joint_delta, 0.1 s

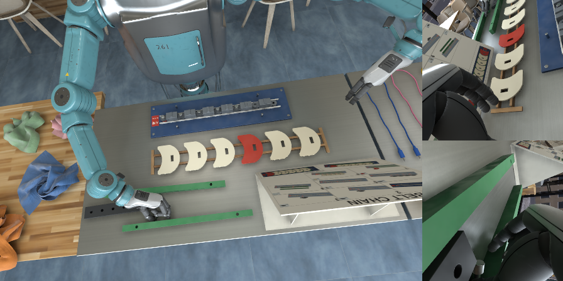R joints 79 20 -80 43 117 -40 -103, 713 -124 16, 58 6 -81, -1 100 6, 27, tips 14 18 125, 15 75 126, 7 44 74. L joints 61 86 -44 67 120 -87 -74, 416 572 154, 0 0 -100, -58 81 0, 56, tips 15 -11 124, 21 -82 126, 4 -83 125. Torso joints 279. Base. Camera 751 121 736, -38 -5 -93, 11 99 -10

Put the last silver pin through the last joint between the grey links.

R498492502497499501500499t501500500i500500500m500500500 L500499500499499499500501t500500500i500500500m500500500 B500500500
